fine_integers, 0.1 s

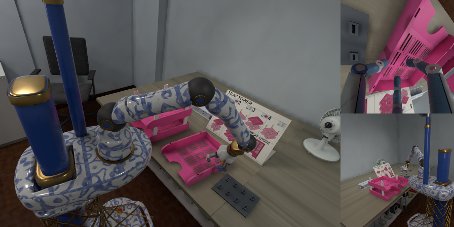R 524 -132 93, -4 46 -89, -9 88 46, 45, tips 0 -31 146, 27 15 146, -26 15 146. Base. Camera -45 -612 822, 41 72 -56, 89 -44 10
52448,-13176,9340,1484,-30276,-7343,4533,0,-3091,14648,2656,1531,14622,-2633,1527,14624,0,0,0

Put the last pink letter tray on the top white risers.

52519,-13172,9199,1473,-30287,-7332,4530,0,-3096,14646,2660,1542,14617,-2643,1530,14619,3,-6,0
